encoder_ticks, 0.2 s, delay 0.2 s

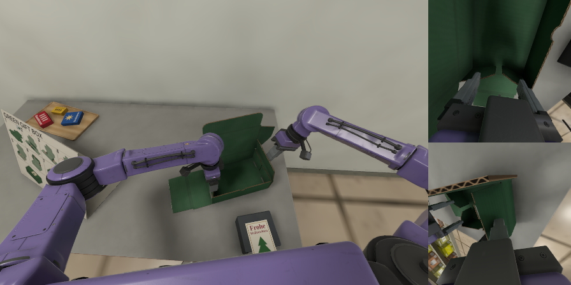R joints 66 74 100 107 -51 -81 41, 445 -265 133, -7 45 -89, 13 -88 -45, 0. L joints 68 16 90 98 -79 -104 33, 407 -30 84, 0 -1 -100, -99 -14 0, 83. Torso joints 794. Base. Head -7 54. Camera 119 -9 720, 58 -7 -81, -12 -99 0
2795,2885,3181,3263,1466,1121,2515,0,2823,2233,3069,3160,1150,865,2420,83,794,0,0,2048,1970,2667

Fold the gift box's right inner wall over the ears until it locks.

2797,2834,3141,3282,1345,1144,2602,30,2808,2232,3058,3151,1125,877,2411,84,793,0,0,2048,1970,2666
